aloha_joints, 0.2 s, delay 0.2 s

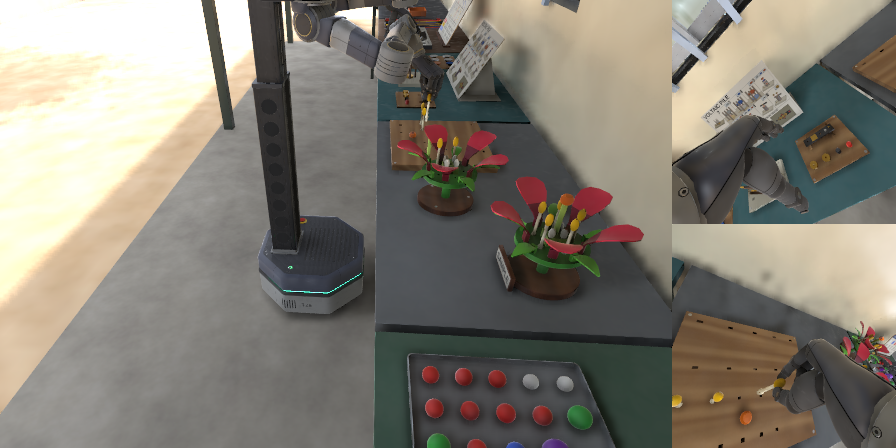R joints 32 76 -91 111 41 -105 103, 462 -126 1018, 0 0 -100, 86 -50 0, 2, tips 15 33 124, 17 57 126, 7 44 66, -10 41 59, -21 40 53. L joints -17 99 82 122 -66 -102 -102, 371 372 1111, -1 0 -100, -100 0 1, 96, tips 15 12 123, 21 -106 124, 4 -106 125, -13 -107 122, -28 -104 102. Torso joints 650. Base. Camera 272 -1591 1519, -8 81 -58, 100 9 -2
[-0.296, 1.720, 1.424, 2.138, -1.150, -1.775, -1.777, 1.00, 0.015, 0.012, 0.123, 0.021, -0.106, 0.124, 0.004, -0.106, 0.125, -0.013, -0.107, 0.122, -0.028, -0.104, 0.102, 0.551, 1.330, -1.582, 1.946, 0.711, -1.837, 1.801, 0.02, 0.015, 0.033, 0.124, 0.017, 0.057, 0.126, 0.007, 0.044, 0.066, -0.010, 0.041, 0.059, -0.021, 0.040, 0.053, 0.650, 0.000, 0.000, 0.000]

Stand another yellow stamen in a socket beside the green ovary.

[-0.295, 1.721, 1.424, 2.137, -1.150, -1.775, -1.777, 1.00, 0.015, 0.012, 0.123, 0.021, -0.106, 0.124, 0.004, -0.106, 0.125, -0.013, -0.107, 0.122, -0.028, -0.104, 0.102, 0.915, 1.527, -1.374, 1.978, 0.951, -1.739, 1.463, 0.00, 0.016, 0.044, 0.121, 0.018, 0.045, 0.121, 0.007, 0.045, 0.063, -0.010, 0.042, 0.056, -0.021, 0.041, 0.051, 0.649, 0.000, 0.000, 0.000]
